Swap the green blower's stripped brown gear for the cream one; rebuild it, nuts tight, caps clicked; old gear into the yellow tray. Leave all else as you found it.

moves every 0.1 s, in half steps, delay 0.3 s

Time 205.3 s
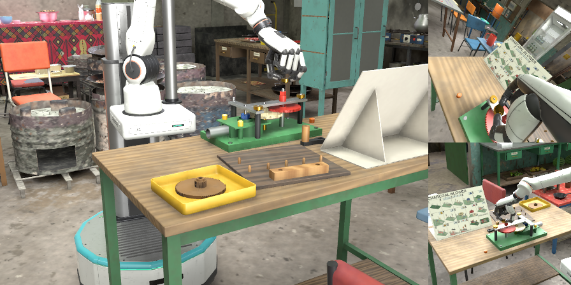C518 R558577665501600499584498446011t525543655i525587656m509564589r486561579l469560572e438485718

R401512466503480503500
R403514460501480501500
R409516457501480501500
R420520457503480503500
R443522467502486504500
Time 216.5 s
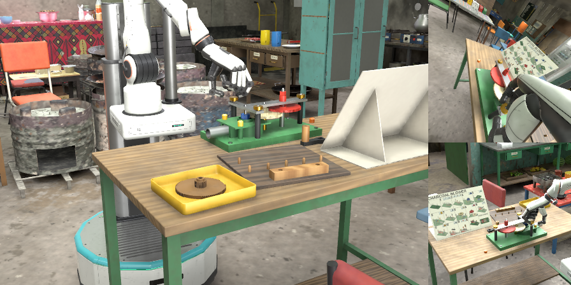C518 R512589653500600500598500478022t524537655i525599657m509562605r486557594l470556584e420484730

R534502475i500494499
R553500486i500499500
R547498502i500501500
R525498523
R507498542
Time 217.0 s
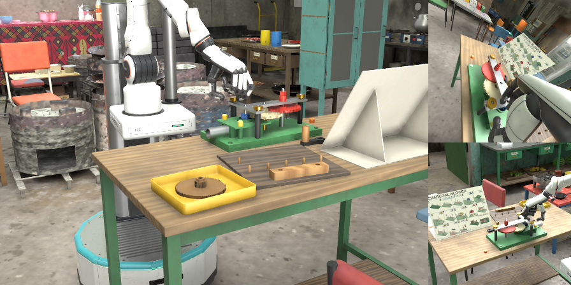C518 R514589642499600500597501478021t524536654i524595656m509562605r486557594l470556584e426483722

R515498552
R528500550
R505502542t505506499
R471504528t504509498
R447498514t501503499
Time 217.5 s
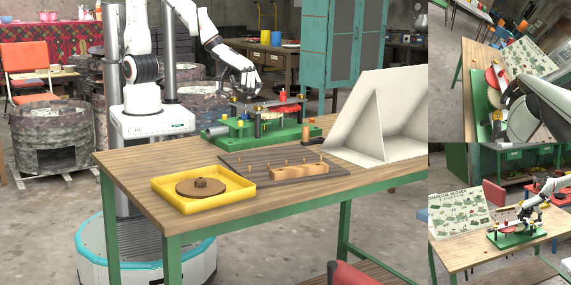C518 R519589649499600499598501478028t520530656i524597656m509562605r486557594l470556584e426483723

R449496499t499500500
R471500479
R490500458t499499500
R479500443
R467502445
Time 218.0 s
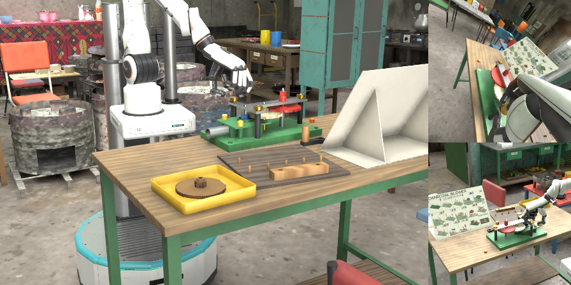C518 R512589654500600499597500478021t524537654i524597656m509562605r486557594l470556584e420484731

R494502462i500493499
R534502475i500494499
R552500488i500499500
R547500502i500501500
R525498523
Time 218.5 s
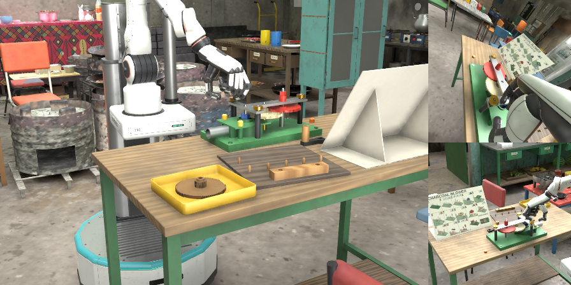C518 R511589643500600500597500478021t524536654i524596656m509562605r486557594l470556584e425484725

R507498542
R516496550
R529498551t504502500
R505500542t506506499
R470504530t505509497
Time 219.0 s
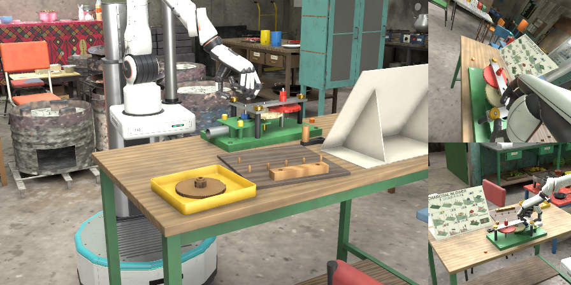C518 R519589647499600499598501478025t520533655i524597656m509562605r486557594l470556584e427483722

R447500514t501503499
R450498498t499500500
R472498477
R490498458
R479498443
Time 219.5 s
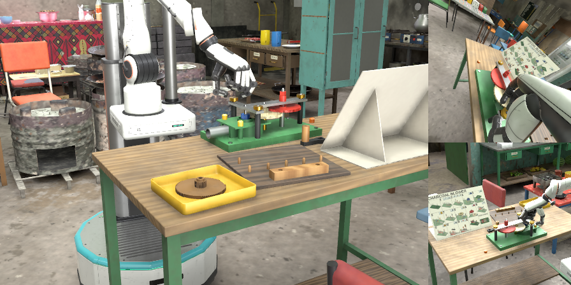C518 R514589655500600499597500478020t525537654i524597656m509562605r486557594l470556584e420484729

R465500446
R494504462i500493499
R533502476
R533500487i500499500
Ri500501500
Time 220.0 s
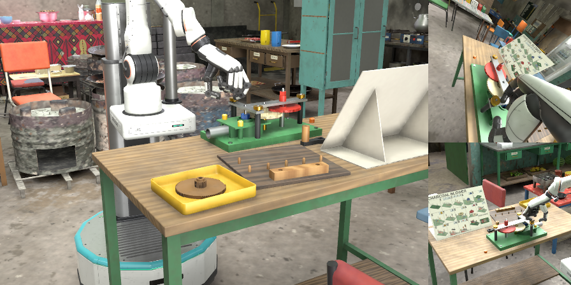C518 R508589644500600500598500478022t524537654i524598656m509562605r486557594l470556584e423484727

hold
hold
R520498499
R537498504
R525500523
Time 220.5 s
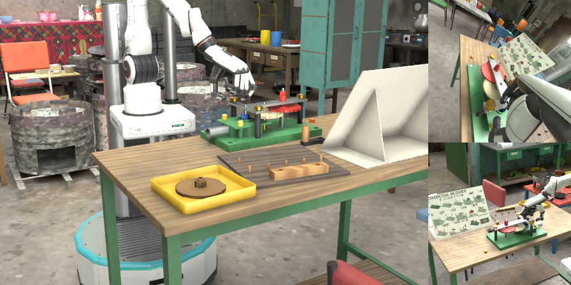C518 R514589642499600500597501478021t524537654i524597656m509562605r486557594l470556584e427484722

R507498542
R516498553t502500500
R529500551
R505502542t507507499
R470504530t506510497
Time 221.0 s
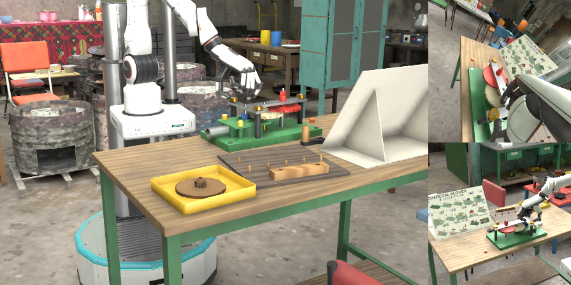C518 R519589647499600499598501478026t519532655i524597656m509562605r486557594l470556584e427483722

R447500514t501504499
R449498499t499500500
R471498479
R490498458
R481500444t499499500
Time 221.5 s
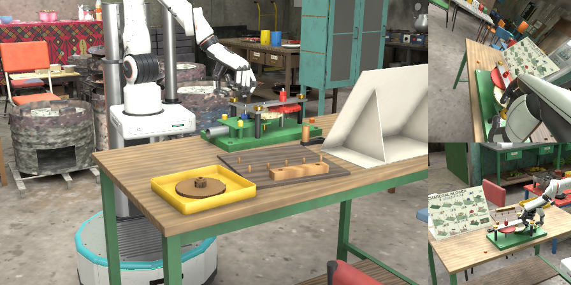C518 R514589655500600499597500478020t525538654i524597656m509562605r486557594l470556584e421484729

R467500448
R491502462i500495499
R533502476i500496499
R550500487i500499500
R545500501
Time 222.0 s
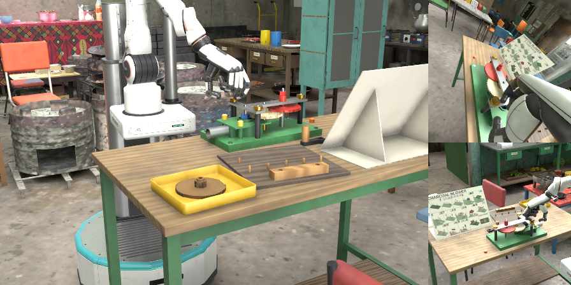C518 R509589644500600500598500478022t524536655i524598657m509562605r486557594l470556584e423484726

R524498522i500501500
R507498542
R514498553
R523500554t506502500
R502500545t510506499
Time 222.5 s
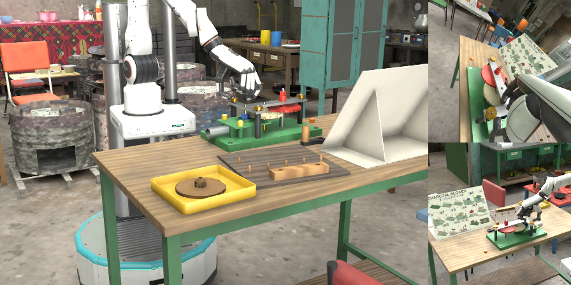C518 R518589644498600499598501478022t520536655i524597656m509562605r486557594l470556584e428484720

R477506534t513509497
R470504497500500497500t504504498
R478502471501500496500t499502500i500498500
R489504468t498503501i501495500
R495506476
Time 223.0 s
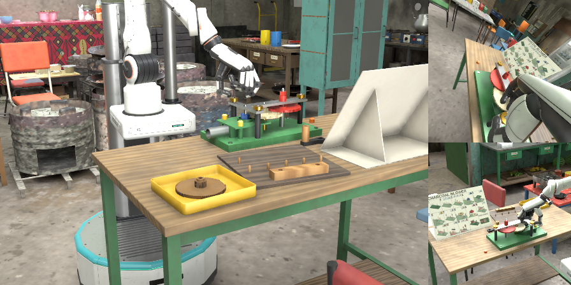C518 R517589654499600499598500478021t526537654i524597656m509562605r486557594l470556584e422484727

Rt499503500i500495500
Rt500502500i500495500
Rt499497500i500495500
Ri500499500
Rt501508497i502492496m500500498r500500498l500500499
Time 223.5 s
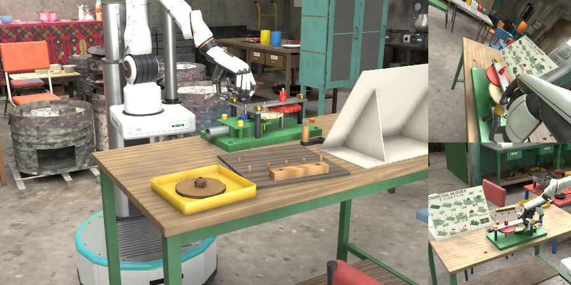C518 R516591648501600500598499478014t524541655i524591656m509562605r486557594l470556584e425483725

Rt502519493i503483492m500499495r500500496l500500496
Rt503526489i505477487r500500496l501500496
R497498500t502523490i504478488m500500495r500500496l501501496
Rt503524490i503476487m500500495r499500496l501501496
Rr499500496
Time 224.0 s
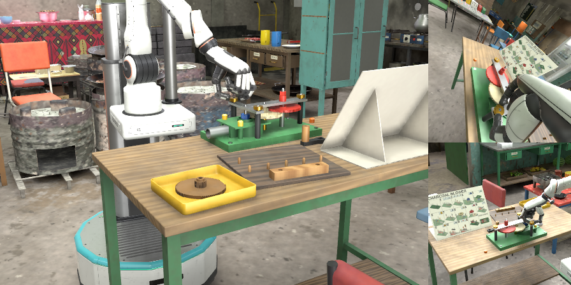C518 R516591648501600500598499478010t524543653i525588656m509562602r486557591l470556582e424483725

R497498500500502500500m500500496r500501496l500501497
R499500501500514500500m500500496r500501496l500501497
R497500503500528500500
R497500503500534500500m500501496r500501497l500501497
R496500502500536500500
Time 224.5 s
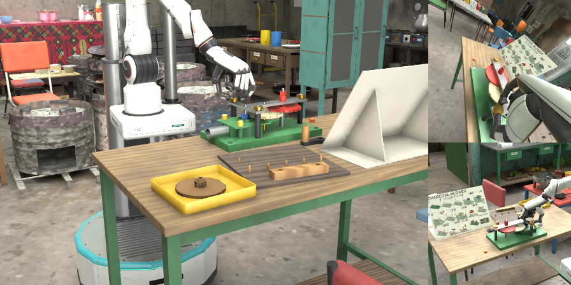C518 R515591648500600500597500476009t525544654i529588656m509562595r486557585l470558576e424483725

R496500502500536500500t506523489m500501497r500502498l500501498
R497500500497536500500
R497500500497534500500m500501499r499502499
R497500500500532500500
R497500500500532500500t510522490r499502499
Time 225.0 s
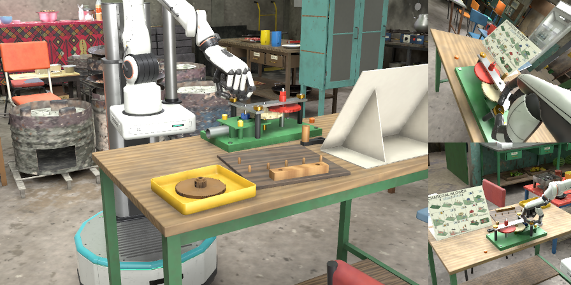C518 R515591648500600501584500446009t521545654i529587656m509563590r486559581l469559573e420484729

R497500500499532501500
R497500500499532501500
R496500499500534500500
R496500499500540500500t511523489
R496500499499546501500
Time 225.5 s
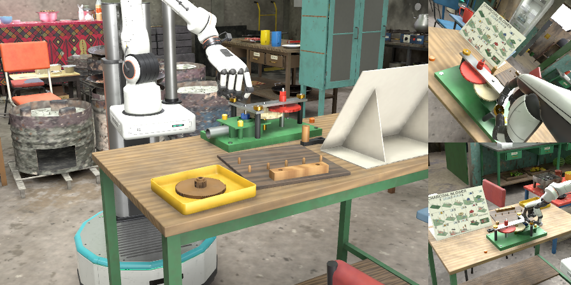C518 R515591649501600500565500424008t519545654i530587656m509564589r485561580l469559572e417484731

R496500499499550501500
R497498500500552500500t512523489
R497498500500550500500
R499498499499542501500
R499500499500492500500t514523488
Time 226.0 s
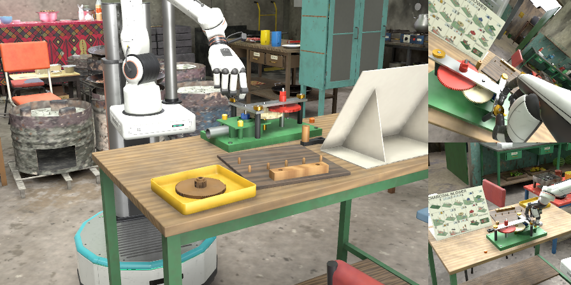C518 R515591649501600500531500405008t519545654i530587656m509564589r485561580l469559572e418484728

R500500500
hold
hold
hold
R501498501t510518491i500480489
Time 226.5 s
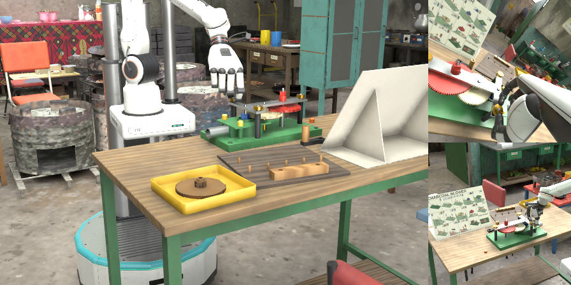C518 R514591649501600500522499403009t522545654i530587656m509564589r485561580l469559572e420484727

Rt503506498i499494497
R501496501t500499500i500501500
R501494501
Rt501498500i501502500
R500492500t500497500i500502500
R499480501t500494501i499506500m500499503r500499502l500499502
R497466500t501494500i497508500m500499508r500500505
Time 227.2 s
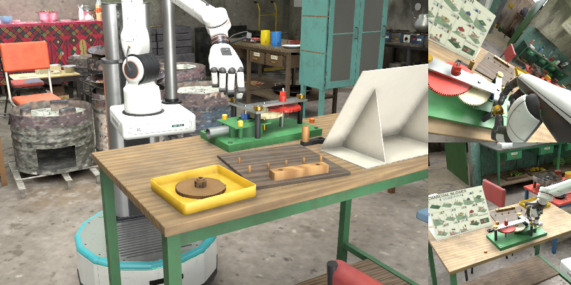C518 R515590649501600500521499402011t521543654i530588657m509564589r485561580l469559572e419484727

R497464500t502496500i497506500m500499508r500499506l501497507
R499470499i497503500m500500509r500499504l501499504
R500482500i497501499m499500508r500496506l501498507
Ri498500500m499500506r500497505l501499506
Rm500500504r500498505
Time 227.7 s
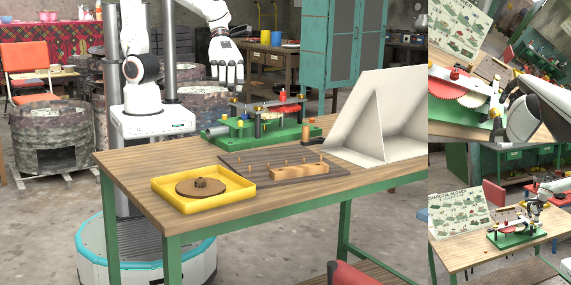C518 R515583649502600500521499402021t523537654i527597657m509562597r486560585l469557577e417484728

Ri499500500r500500503
Ri499500500r500500502l501500501
Rt501497506i499506508m500500506
Rt501483517i498521518m498505529r500500501
Rt501465521i506539520m498535559
Rt500456513i509541510m500567560r500500501
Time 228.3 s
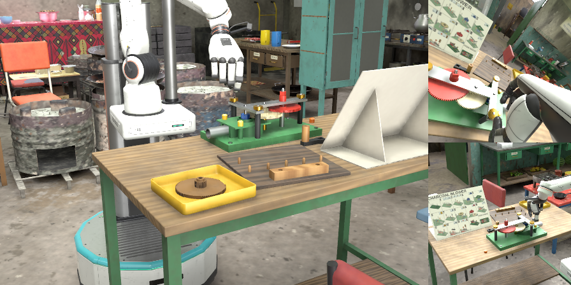C518 R515582649501600500521499402022t523536654i524597656m509562605r486557592l470555584e417484728

Rt498468503i509524501m502578537
Rt497485499i505508499m502550511
Rt498494499i503503499m501523501
hold
hold
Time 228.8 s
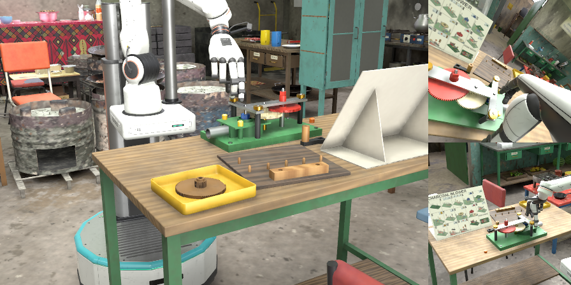C518 R515582649501600500521500402125t524490676i531646678m508626677r486557594l470555584e417484728

R511484491500498500500t500504501i500499500m500497500
R525470482500496500500t499510501i500495499m500491500
R545466468500494500500t500515501i500493499m500488500
R562472459500494500500t500513500m500488500
R576478453500492500500t500512500i500492499m500488500
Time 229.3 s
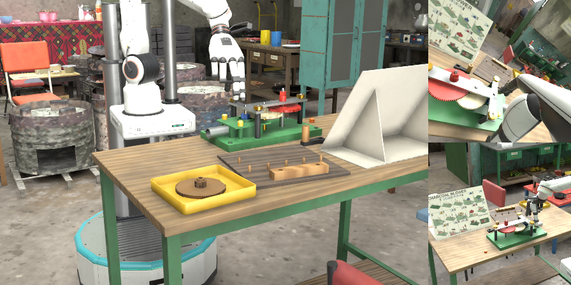C518 R516581648501600500522499402136t522485675i533642679m509648678r486557594l470555584e417484728

R582482453500490500500t500513500i500489500m500488500
R587488452499490499500t500514500i500488500m500488500
R590492455500492497500t500512500i501488500m500488500
R587498458500492497500t500510500i500489500m500488500
R588500461498490496500t500510500i500488500m500488500
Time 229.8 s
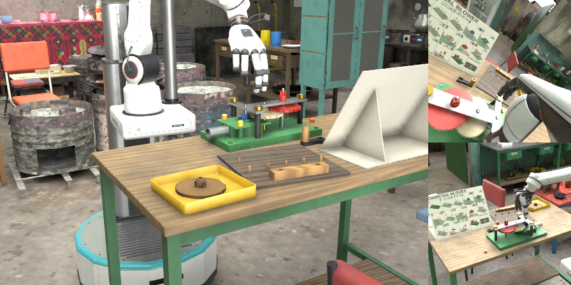C518 R533574637500600501529501404100t522507677i533628678m509628678r486557594l470555584e433484719

R592508465497490497500t500509500i500488500m500488500
R594514469497492497500t500509500i500488500m500488500
R590526476498492496500t500509500i500495500m500495500
R587536482498490496500t500502500i500495500m500495500
R579552488498490496500t500502500i500496500
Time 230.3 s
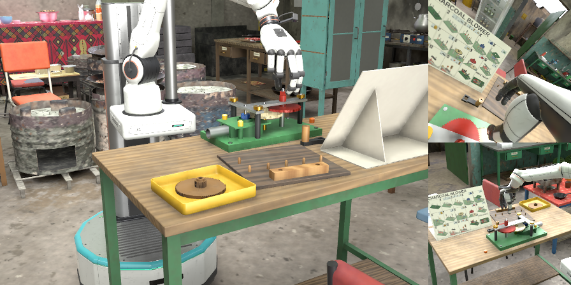C518 R558574626499600501537501407062t522525677i534609678m509608678r486557594l470555584e454490706

R566564493498490496500t500502500i500498500
R547572499498492496500t501513498i499494499m500494498r500501497l500501498
R530572503497492497500t500501500i500499500m500499500r500501500l500500501
R516558504497494497500t499498500m500501500r500500501l500500501
R506540503t499495501
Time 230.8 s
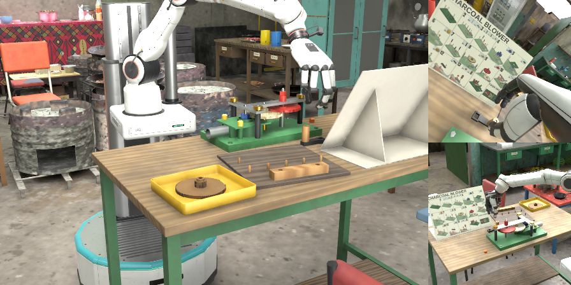C518 R581586621499600501545502411046t522532677i533600678m509600678r486557594l470555584e473502697

R499518501500498497500
R497504503
hold
hold
hold
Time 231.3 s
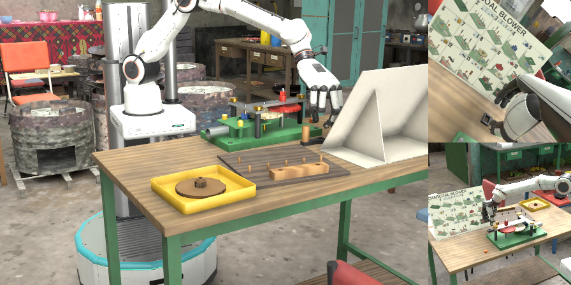C518 R586600621499600500549501413044t521534677i533598678m509599678r486557594l470556585e478507694

hold
hold
R496496502
hold
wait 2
R499514504500502500500
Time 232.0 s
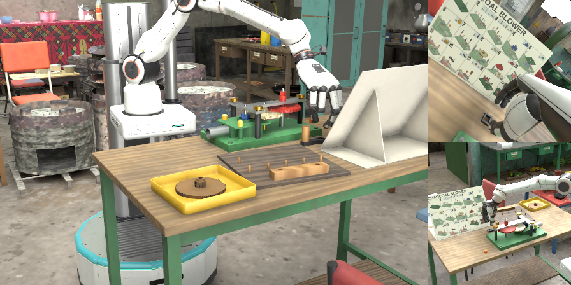C518 R585600621500600500549500413044t521534677i533598678m509599678r486557594l470556585e477506695

R498532509499504499500t500504500i500497500m500498500
R498548509t500506500i500495500m500496500
R497552506t500506500i500495500m500496500
R497546503t500505500i500495500m500496500
R496532502t500504500i500495500m500496500
R496514502t500504500i500495500m500496500
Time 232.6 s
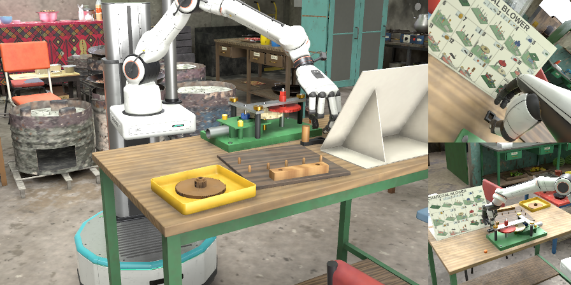C518 R586606622500600500548500412038t521537677i533596678m509597678r486557594l470556585e479507695

Rt500504500i500495500m500496500
Rt500499500i500499500m500496501
Rm500496500
Rt500502499i500497499m500500499
Rt501519495i499490497m500494497r500500498l501500498
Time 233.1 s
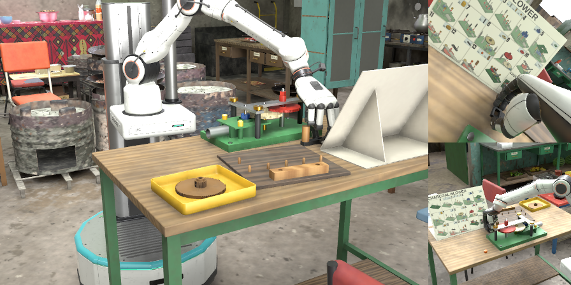C518 R585614623500600500548500412026t521543677i534589679m509591678r486557594l470556585e481509694

Rt503534489i498483495m499487495r500500496l501500496
Rt505544482i496478492m499481491r500500496
Rr500500496l501501496
Rt506542483i496478492m499481491r500500496l501501496
R497496500r500501496
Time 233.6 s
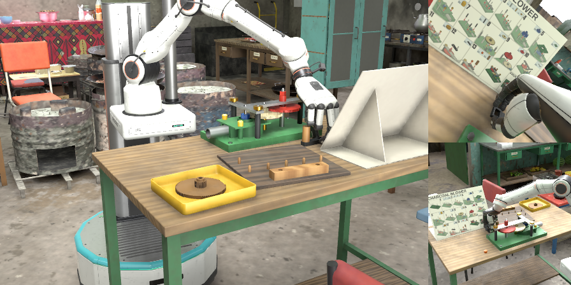C518 R585614623500600500548500412022t521544676i534587678m509589677r486557592l470556583e481509694

R497484500501498501500r500501496l500501497
R494468503503496500500r500501496l500501497
R489446509504490498500
R479432516506484500500r499501496l500501497
R471420525510480501500
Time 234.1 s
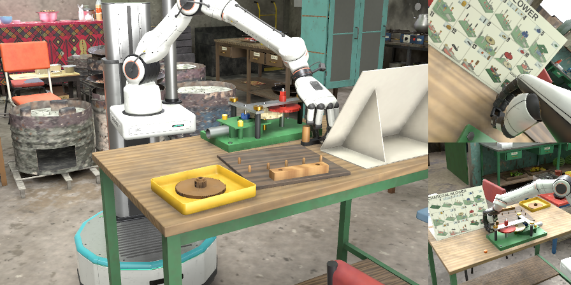C518 R585614623500600500548500412021t521545676i533587678m509588677r486558585l470557577e480509694

R463414534513476501500
R458410537513474501500r500502499l500501499
R455416540513476501500
R452420543514476499500
R448422545514474499500r499502499
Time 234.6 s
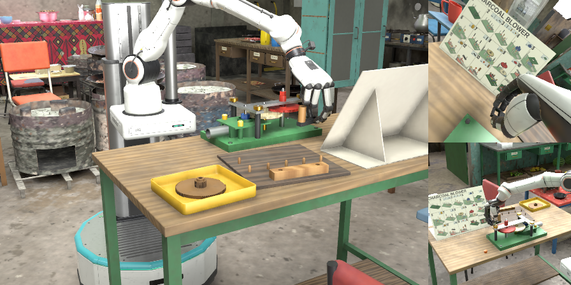C518 R580595628500600507561505421021t521545676i533587678m509588677r486558580l469559573e470500697

R448428547513476501500
R450440549513478501500
R455462543513480501500
R460484534511484502500
R471508525509488502500
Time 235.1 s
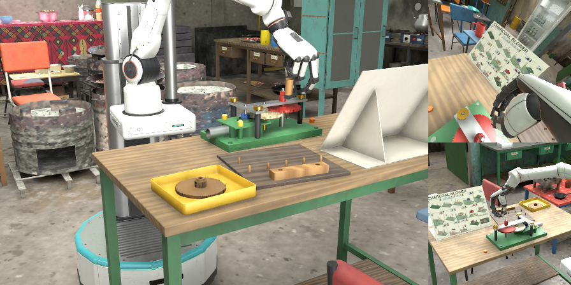C518 R567575640498599516577511438021t521545676i533587678m509588677r485561579l469560572e455491704

R484520515506490503500
R490518507504494501500
hold
hold
hold
